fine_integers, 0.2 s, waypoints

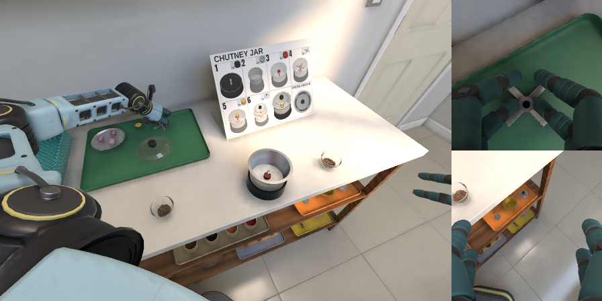R 538 -250 191, 63 11 -77, 17 -99 0, 112, tips 19 -66 131, 19 66 131, -19 66 131, -19 -66 131. L 515 606 29, 52 21 -83, 38 -93 0, 12, tips 19 15 130, 19 -13 130, -19 -16 130, -19 15 130. Base. Head 32 48. Camera 119 43 546, 56 36 -74, 54 -84 0
53844,-25030,19073,-28887,-2464,-10502,11170,1857,-6594,13112,1857,6578,13118,-1857,6578,13118,-1857,-6582,13116,51533,60591,2864,-28478,-5621,-8777,1155,1869,1488,13006,1857,-1287,12963,-1857,-1587,13001,-1857,1505,13021,0,0,0,5659,8377

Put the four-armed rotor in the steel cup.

53850,-25017,19076,-28881,-2460,-10501,11170,1857,-6583,13117,1857,6567,13123,-1857,6567,13123,-1857,-6567,13123,51557,60493,3614,-28476,-5624,-8782,1097,1869,1444,13007,1857,-1260,12967,-1857,-1227,12917,-1857,1288,12994,-5,16,-4,5634,8362
